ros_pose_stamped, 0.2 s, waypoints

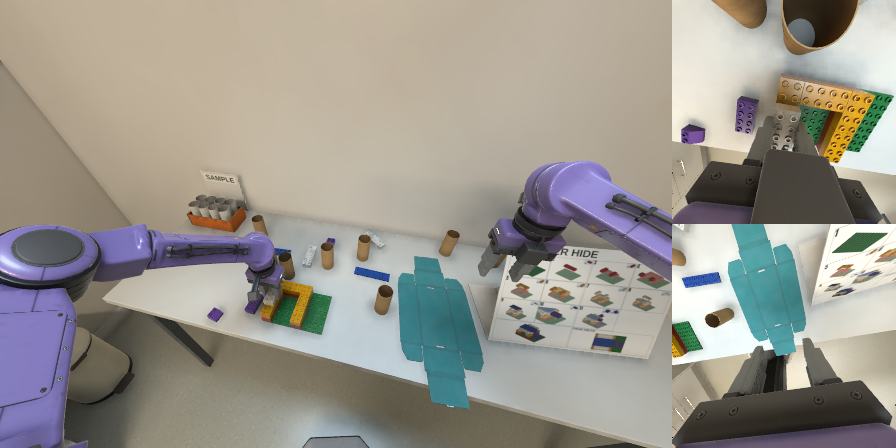R 417 -358 309, 0 0 -100, -26 -97 0, 51. L 527 184 68, 1 0 -100, -25 -97 0, 30. Base. Camera 127 -4 718, 74 -2 -67, -3 -100 0
right_pose: {position: {x: 0.4166, y: -0.3582, z: 0.3092}, orientation: {x: -0.992, y: 0.130, z: -0.001, w: 0.001}}
right_gripper: {position: 0.0514}
left_pose: {position: {x: 0.5273, y: 0.1843, z: 0.0677}, orientation: {x: -0.992, y: 0.128, z: -0.005, w: 0.002}}
left_gripper: {position: 0.0304}
base: {forward: 0.0000, left: 0.0000, turn_left: 0.000}

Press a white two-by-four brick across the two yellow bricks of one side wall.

right_pose: {position: {x: 0.4211, y: -0.3567, z: 0.3077}, orientation: {x: -0.991, y: 0.132, z: 0.000, w: -0.002}}
right_gripper: {position: 0.0520}
left_pose: {position: {x: 0.5275, y: 0.1853, z: 0.0611}, orientation: {x: -0.992, y: 0.128, z: -0.001, w: -0.001}}
left_gripper: {position: 0.0204}
base: {forward: 0.0001, left: 0.0000, turn_left: 0.001}
